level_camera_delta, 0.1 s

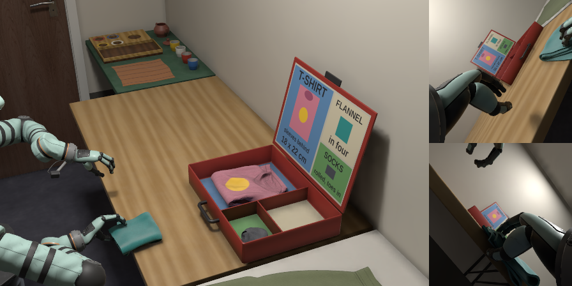R -311 1095 1340, 80 51 33, 41 -85 32, 38, tips 13 14 104, 17 63 105, 3 65 105. L -370 1005 1521, 47 86 19, -88 47 1, 22, tips 13 -22 104, 18 -57 106, 3 -57 105. Base. Camera 1882, -1 51 86, 100 2 0

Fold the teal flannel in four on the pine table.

R497498499500500500492t500504500i500495500m500495500 L500500500500500500501t500501500m500499500 B500500500
